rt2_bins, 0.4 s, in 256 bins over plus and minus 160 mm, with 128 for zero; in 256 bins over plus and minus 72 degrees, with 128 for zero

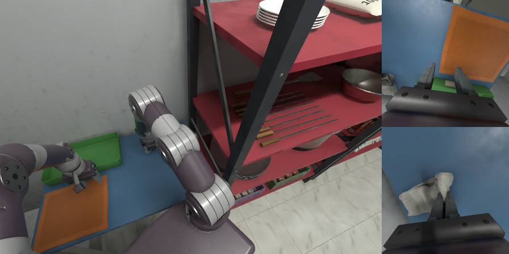R 510 -271 842, 13 -13 -98, -89 41 -18, 9. L 478 45 956, 1 -1 -100, 39 92 0, 48. Base. Camera -6 -54 1622, 46 -46 -76, -71 -71 0

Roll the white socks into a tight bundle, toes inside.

0 90 137 153 131 133 121 242 129 127 128 128 128 128 124 128 128 128
